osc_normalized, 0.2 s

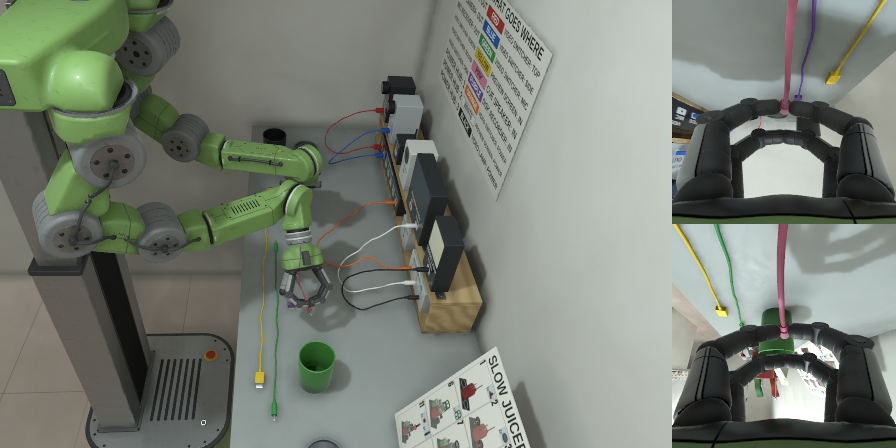R 449 -206 104, 16 -65 -75, 97 24 0, 6, tips 18 -10 130, 18 12 130, -18 5 129, -18 -5 129. L 444 270 104, 2 67 -74, -100 3 0, 6, tips 18 11 130, 18 -11 131, -18 -5 129, -18 5 129. Base. Camera 366 -958 1070, 12 73 -68, 99 -8 9

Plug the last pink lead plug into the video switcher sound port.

[-0.001, 0.002, 0.002, 0.000, 0.000, 0.000, 1.00, 0.001, -0.021, 0.019, 0.006, 0.035, 0.025, 0.000, 0.034, 0.025, 0.000, -0.034, 0.028, -0.003, 0.004, 0.004, 0.000, 0.000, 0.000, 1.00, -0.003, 0.040, 0.034, 0.000, -0.053, 0.053, 0.000, -0.056, 0.051, 0.000, 0.055, 0.051, 0.000, 0.000, 0.000]
